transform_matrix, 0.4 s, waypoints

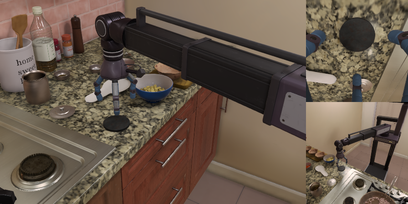R 817 -280 93, 0 0 -100, 43 90 0, 106, tips 0 -61 146, 53 30 147, -52 30 147. Camera 299 458 619, 40 -76 -51, -89 -47 0
matrix: -0.901 0.433 -0.004 0.817 0.433 0.901 0.000 -0.280 0.004 -0.002 -1.000 0.093; gripper: 0.106; thumb: 0.000 -0.061 0.146; index: 0.053 0.030 0.147; middle: -0.052 0.030 0.147

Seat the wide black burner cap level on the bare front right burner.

matrix: -0.901 0.433 -0.004 0.821 0.433 0.901 0.000 -0.278 0.004 -0.002 -1.000 0.014; thumb: 0.000 -0.062 0.147; index: 0.052 0.030 0.147; middle: -0.052 0.031 0.147
